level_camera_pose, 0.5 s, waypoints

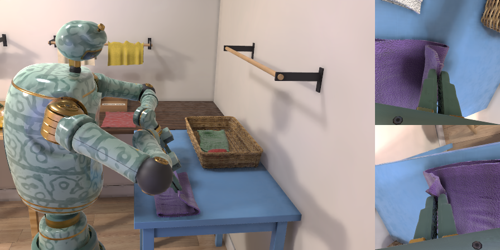R -12 616 1102, 51 85 9, -85 52 -12, 4. L -45 616 1346, 52 85 7, 84 -52 12, 4. Base. Camera 715, 1 33 94, 100 -4 0
R497654526551585509415552488004 L489654586552585507584448512004 B500500500

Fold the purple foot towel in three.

R488664524554584509417555489000 L479663585555583508583445512000
